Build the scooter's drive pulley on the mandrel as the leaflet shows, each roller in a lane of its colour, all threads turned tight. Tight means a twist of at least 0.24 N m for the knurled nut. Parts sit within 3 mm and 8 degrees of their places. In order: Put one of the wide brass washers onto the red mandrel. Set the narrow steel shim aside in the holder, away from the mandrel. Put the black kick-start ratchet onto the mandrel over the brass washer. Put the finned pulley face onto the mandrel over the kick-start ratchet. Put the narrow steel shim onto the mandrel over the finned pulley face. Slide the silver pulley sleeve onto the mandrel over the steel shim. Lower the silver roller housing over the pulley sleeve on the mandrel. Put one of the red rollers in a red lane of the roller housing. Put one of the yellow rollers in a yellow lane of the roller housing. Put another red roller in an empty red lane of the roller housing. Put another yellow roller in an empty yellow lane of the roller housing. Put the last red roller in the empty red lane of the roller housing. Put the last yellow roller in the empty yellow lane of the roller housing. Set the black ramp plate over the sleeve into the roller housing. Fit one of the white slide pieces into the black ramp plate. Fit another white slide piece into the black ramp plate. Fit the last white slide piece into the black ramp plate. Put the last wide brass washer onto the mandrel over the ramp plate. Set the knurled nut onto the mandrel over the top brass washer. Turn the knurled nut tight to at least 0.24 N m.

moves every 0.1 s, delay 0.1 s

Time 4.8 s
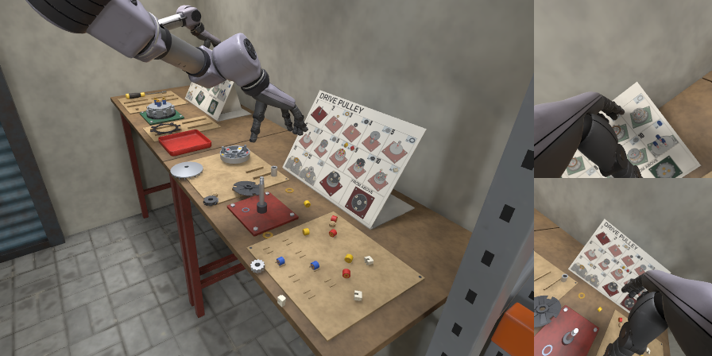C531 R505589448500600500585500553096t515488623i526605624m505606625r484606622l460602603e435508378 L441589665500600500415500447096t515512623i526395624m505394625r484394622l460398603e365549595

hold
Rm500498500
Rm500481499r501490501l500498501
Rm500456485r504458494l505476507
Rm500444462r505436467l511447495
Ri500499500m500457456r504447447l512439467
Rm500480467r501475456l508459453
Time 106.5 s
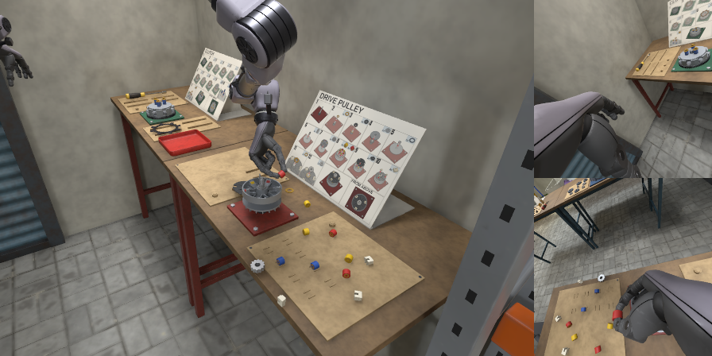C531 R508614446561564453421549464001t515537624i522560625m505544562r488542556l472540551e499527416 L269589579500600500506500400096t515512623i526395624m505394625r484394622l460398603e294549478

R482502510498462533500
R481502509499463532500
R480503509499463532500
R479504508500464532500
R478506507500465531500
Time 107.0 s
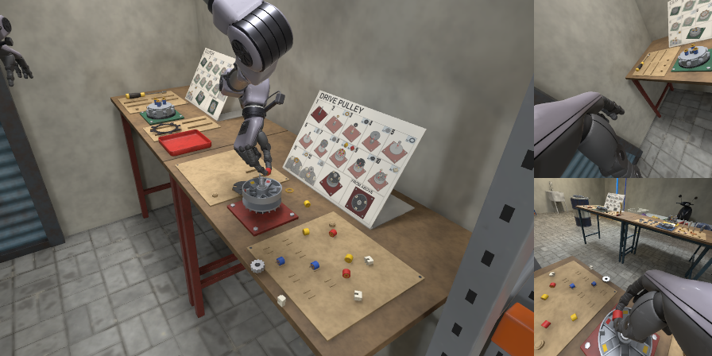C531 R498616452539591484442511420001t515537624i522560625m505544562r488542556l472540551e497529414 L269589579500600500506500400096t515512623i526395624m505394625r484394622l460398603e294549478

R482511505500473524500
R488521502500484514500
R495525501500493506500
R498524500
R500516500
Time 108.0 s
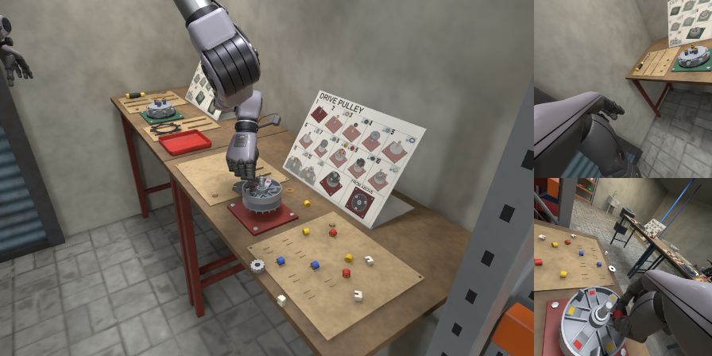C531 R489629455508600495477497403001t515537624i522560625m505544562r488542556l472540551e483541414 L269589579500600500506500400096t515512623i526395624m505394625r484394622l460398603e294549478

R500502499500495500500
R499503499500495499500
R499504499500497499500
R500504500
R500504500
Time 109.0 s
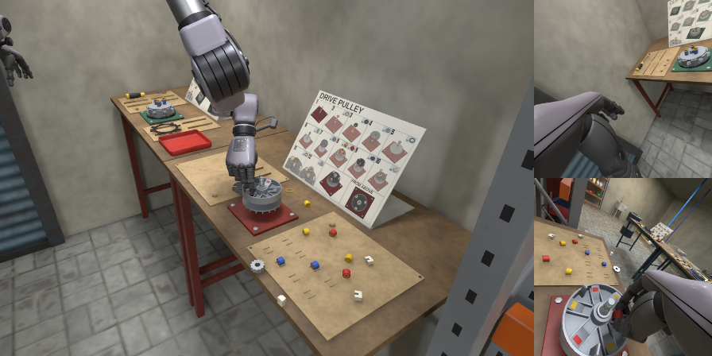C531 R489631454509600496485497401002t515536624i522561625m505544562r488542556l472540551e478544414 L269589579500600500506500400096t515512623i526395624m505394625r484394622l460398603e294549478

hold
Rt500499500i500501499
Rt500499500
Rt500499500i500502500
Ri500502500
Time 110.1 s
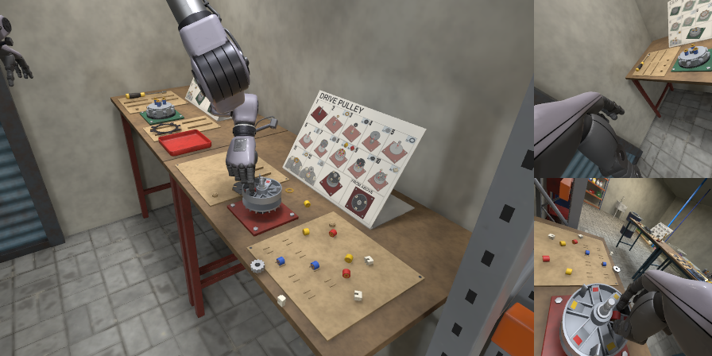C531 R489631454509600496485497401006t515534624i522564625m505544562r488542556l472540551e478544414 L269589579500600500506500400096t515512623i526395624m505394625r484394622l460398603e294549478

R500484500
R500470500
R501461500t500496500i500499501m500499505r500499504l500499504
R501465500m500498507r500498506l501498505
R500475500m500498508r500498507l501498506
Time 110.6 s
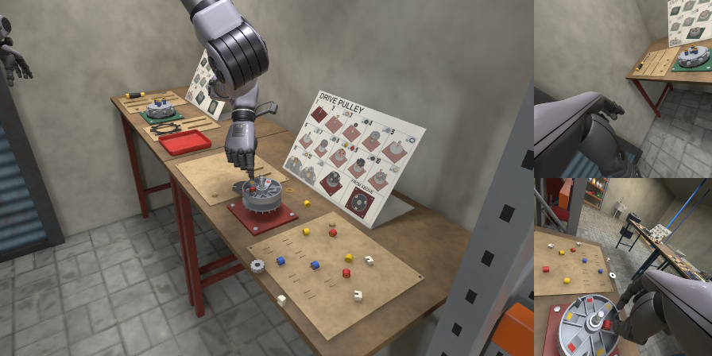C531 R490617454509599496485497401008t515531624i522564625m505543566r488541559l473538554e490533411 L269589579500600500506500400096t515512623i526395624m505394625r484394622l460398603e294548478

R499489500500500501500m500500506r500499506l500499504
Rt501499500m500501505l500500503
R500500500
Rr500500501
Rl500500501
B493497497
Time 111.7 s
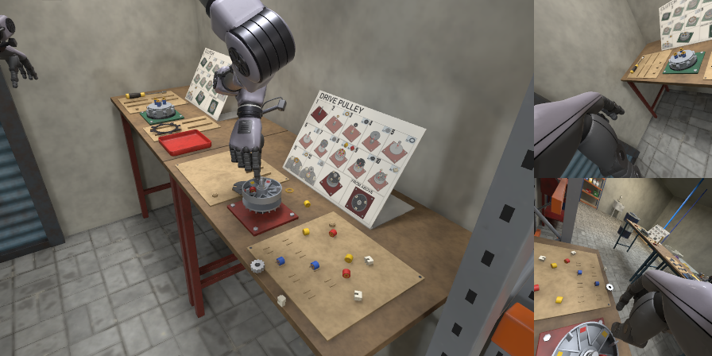C531 R496614436508600496481497402009t515529624i522564626m505543574r489540566l473538560e500530389 L281589570500600500502500400096t515512623i526395624m505394625r484394622l460398603e304549466

B440477475
B445479478
B452482481
B462486485
B474490489
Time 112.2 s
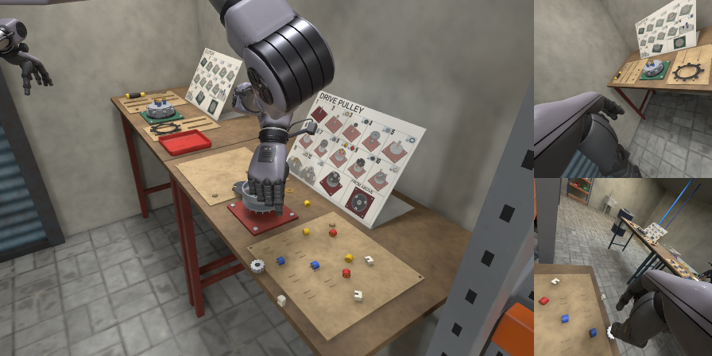C531 R507614401508600495474497404009t515529624i522564626m505543574r489540566l473538560e507530359 L303589551500600500495500400096t515512623i526395624m505394625r484394622l460398603e316549448

hold
hold
hold
hold
hold
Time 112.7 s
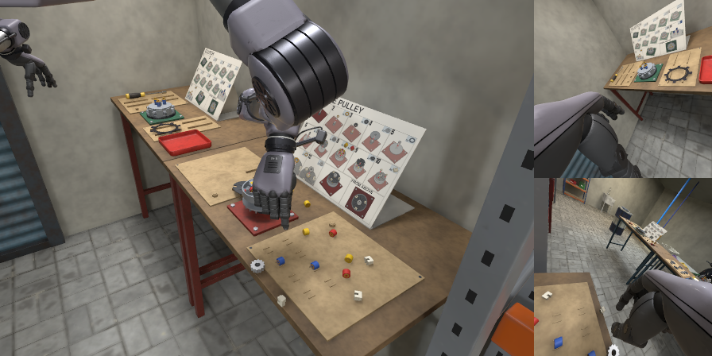C531 R509614393508600495472497404009t515529624i522564626m505543574r489540566l473538560e508530350 L307588546500600500493500400096t515512623i526395624m505394625r484394622l460398603e319549443

hold
hold
R503500507500501500500t499497500i500502500
R507502516500505500500
R513507530500517500500t500498500i500502500
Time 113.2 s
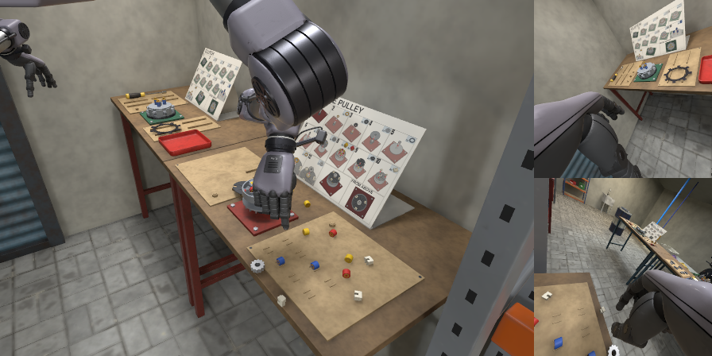C531 R509614394508600495471497404010t515529624i522564626m505543574r489540566l473538560e508530351 L307589546500600500493500400096t515512623i526395624m505394625r484394622l460398603e319549443

R519512540500530500500
R522517547500540500500
R522522547500545500500
R520527545501548500500
R519531542501547500500
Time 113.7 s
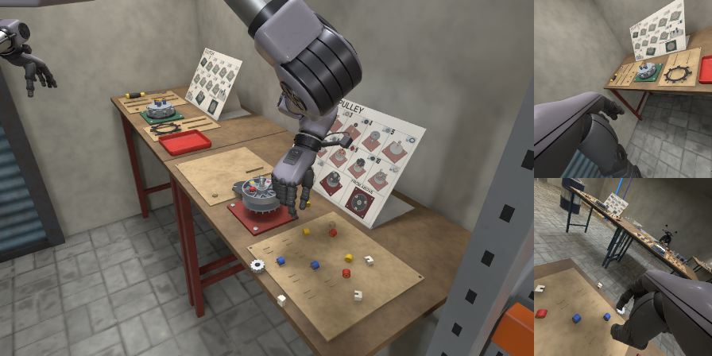C531 R518621413504599491426497433013t515527624i522566626m505543574r489540566l473538560e517534370 L307589546500600500493500400096t515512623i526395624m505394625r484394622l460398603e319549443

R516537535500543500500
R512539527500536499500
R506533515500523499500
R503523506501510499500
R501512501
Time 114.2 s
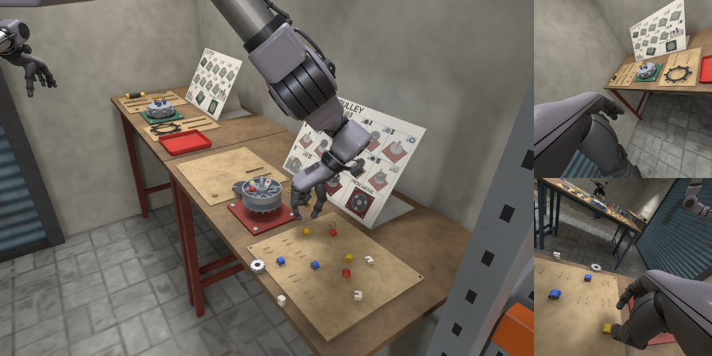C531 R526639429497599490400497496013t515527624i522566626m505543574r489540566l473538560e512544390 L307589546500600500493500400096t515512623i526395624m505394625r484394622l460398603e319549443

R500505499
hold
hold
R500506500
R501513500
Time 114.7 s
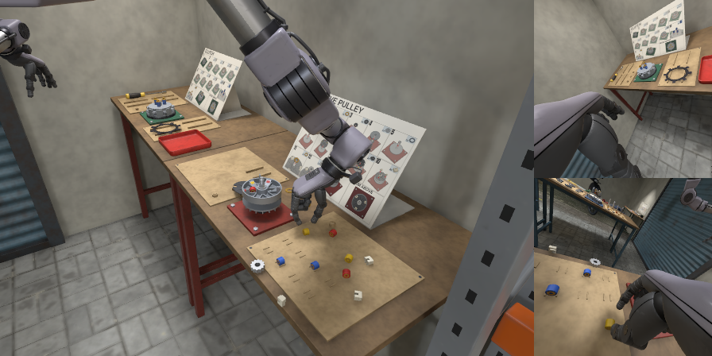C531 R526641429498600491400497496013t515527624i522566626m505543574r489540566l473538560e512544391 L307589546500600500493500400096t515512623i526395624m505394625r484394622l460398603e319549443

R500516500
R500514500500500499500
R500510500
R500507500
R500504500
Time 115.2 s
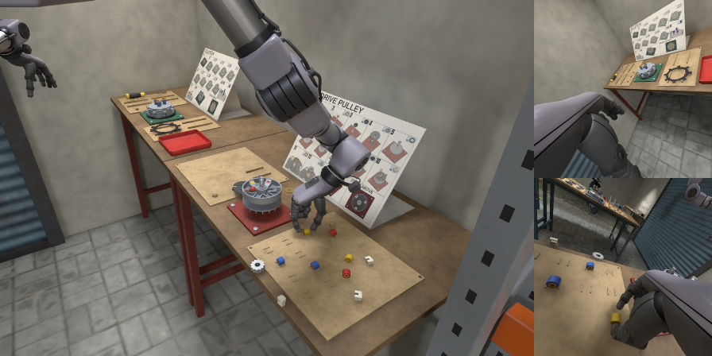C531 R526648429498600491400498496013t515527624i522566626m505543574r489540566l473538560e508548399 L307589546500600500493500400096t515512623i526395624m505394625r484394622l460398603e319549443

hold
hold
Rt500501500i500498500
Rt500505500i500495500
hold
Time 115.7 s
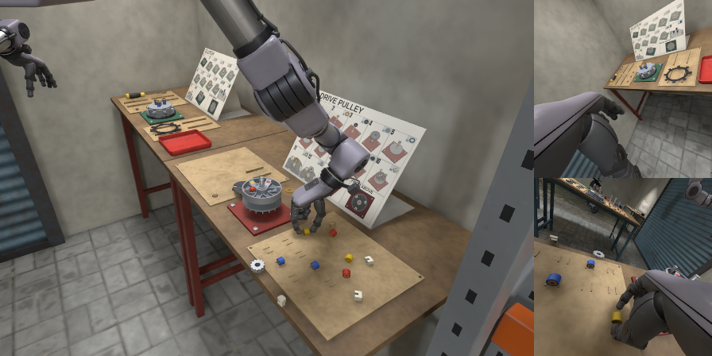C531 R526649429499600491400498496011t515528624i522564626m505543574r489540566l473538560e507548399 L307589546500600500493500400096t515512623i526395624m505394625r484394622l460398603e319549443

Ri500495500
Rt500503500i500495500
Rt500503500i500495500
Rt500503500i500494500
Rt500501500i500497499
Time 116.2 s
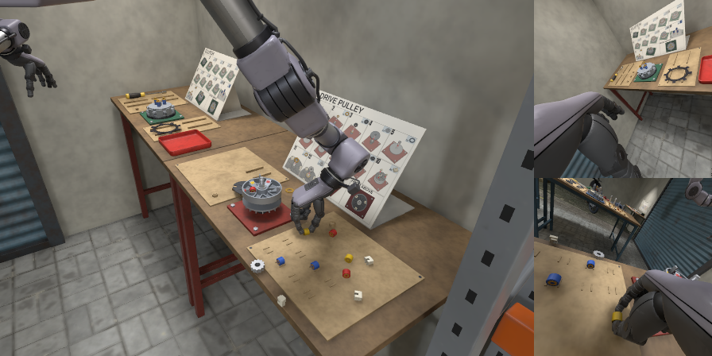C531 R526649429499600491400498496004t515532624i521558626m505543574r489540566l473538560e507548399 L307589546500600500493500400096t515512623i526395624m505394625r484394622l460398603e319549443

Rt501505498i500493497m500500499r500500499l500500499
Rt501510497i499490496m500500497r500500497l500500497
R500500500t501512496i499490496
R500498500i499490496m500500497r500500497
R500496500t502512497i499489496m500500497r500500497l500500498
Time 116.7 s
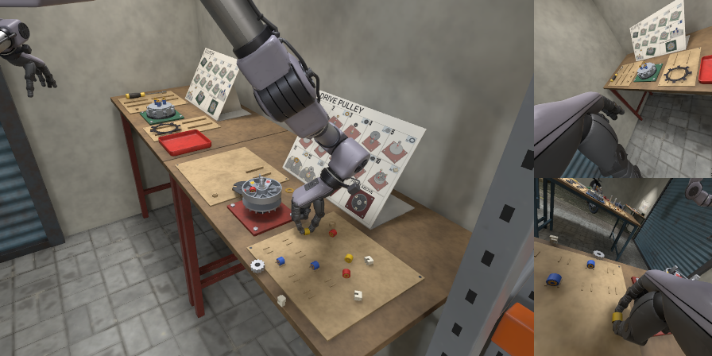C531 R526649429499600491400498496002t514533624i521556625m505544571r489540563l473538557e508548399 L307589546500600500493500400096t515512623i526395624m505394625r484394622l460398603e319549443

R501492500t503511497m500500497l500500498
R501489500m500500497r500500497l500500498
R501488500m500500497r500501497l500500498
R500489500
R499493500m500500497r500501498l500501498
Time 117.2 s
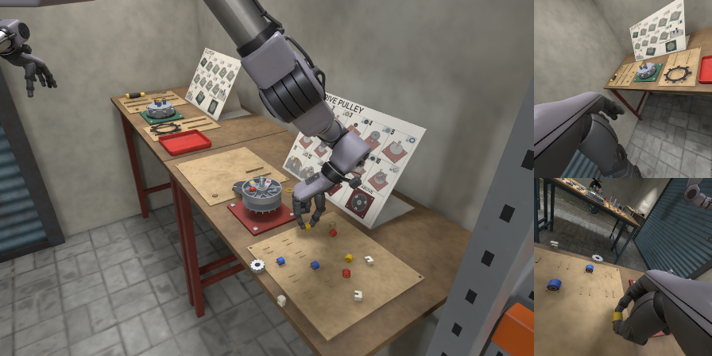C531 R526644429499600491400498496002t514534624i521557626m505544567r488541559l473538554e510546394 L307589546500600500493500400096t515512623i526395624m505394625r484394622l460398603e319549443

R500497500
Rm500501498r500501498l500501498
R500500500
R500499500
R500492500t503511497m500501499r500501499l500501499
R501484500
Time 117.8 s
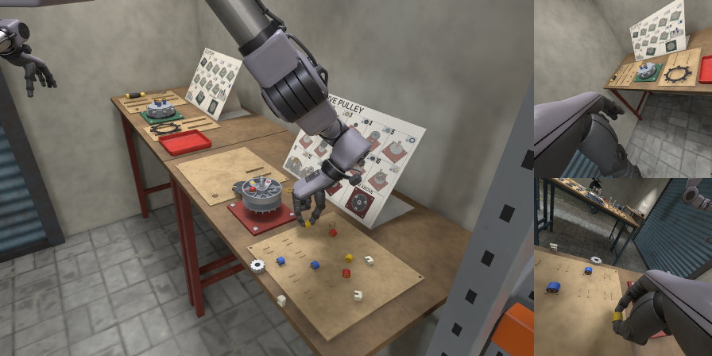C531 R526642430499600491400498496002t514534624i521557626m505545564r488542556l473539552e511545390 L307589546500600500493500400096t515512623i526395624m505394625r484394622l460398603e319549443

R502471500
R500463501500502500500
R495463506500512501500
R489471511500526501500
R485481517500538501500
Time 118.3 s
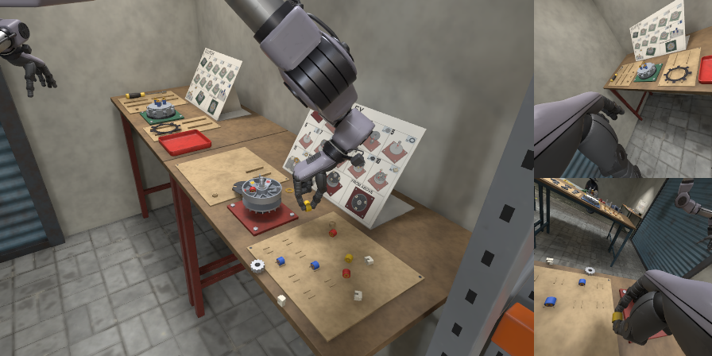C531 R525627431498600491400499507003t514534624i521557626m505545563r488543555l472540551e523531378 L307589546500600500493500400096t515512623i526395624m505394625r484394622l460398603e319549443

R483487519501545501500
R483491521501549501500
R483494521501550501500
R484497519501545501500
R485498517502541501500
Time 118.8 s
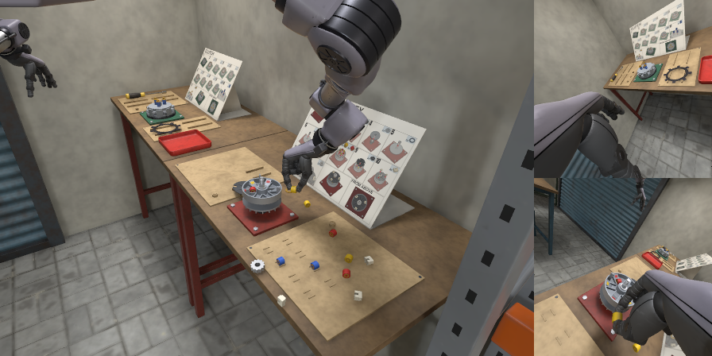C531 R517621441491599495436498577003t514534624i521557626m505545563r488543555l472540551e527520367 L307589546500600500493500400096t515512623i526395624m505394625r484394622l460398603e319549443

R486499516502537500500
R486499516502534500500
R486501517502535500500
R486503517502536499500
R485508518501532499500
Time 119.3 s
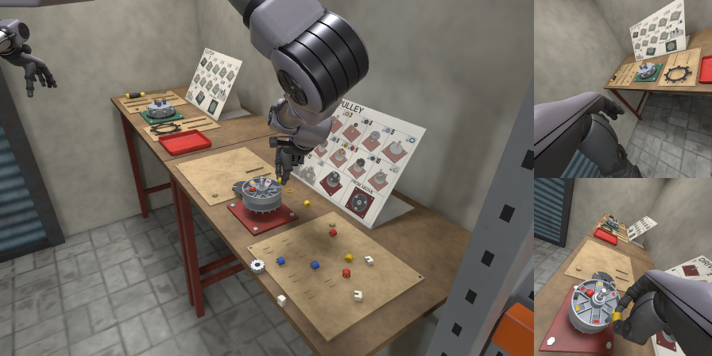C531 R510621450489599502494497600003t514534624i521557626m505545563r488543555l472540551e506535354 L308589546500600500493500400096t515512623i526395624m505394625r484394622l460398603e319549443

R485512517501525499500
R491516512501515499500
R496518505
R500512501
R501505500500500500500
